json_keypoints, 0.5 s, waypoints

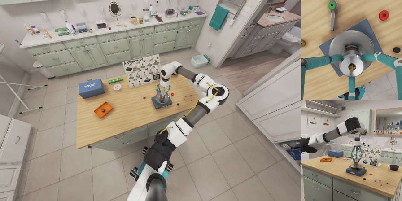R 251 -617 1037, 0 0 -100, -99 13 0, 47, tips 0 -29 199, 26 15 199, -26 16 199. Base. Head -59 58. Camera 55 -71 1838, 27 -45 -85, -85 -52 0
{"arm": {"points": [250.5, -617.9, 1157.1, 283.5, -621.9, 1037.1, 217.5, -613.0, 1037.1], "thumb": [0.0, -28.8, 198.7], "index": [25.7, 15.3, 199.1], "middle": [-26.1, 15.6, 199.4]}, "base": [0.0, 0.0, 0.000], "head": [-1.025, 1.014]}

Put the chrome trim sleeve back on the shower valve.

{"arm": {"points": [251.5, -618.1, 1144.1, 277.4, -621.3, 1024.1, 225.5, -614.3, 1024.1], "thumb": [0.0, -12.5, 194.7], "index": [5.7, 3.3, 192.6], "middle": [-3.8, 0.1, 191.6]}, "base": [-0.1, 0.6, 0.001]}
